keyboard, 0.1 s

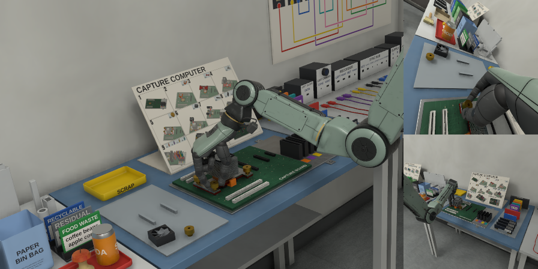R -41 638 1301, 1 100 2, -100 1 -6, 9, tips 20 36 149, 21 73 150, 8 54 84, -14 50 75. Base. Camera 1493, -4 36 93, 99 11 0

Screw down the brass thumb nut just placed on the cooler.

> z4 thumb 0 -3 0 index -1 3 0
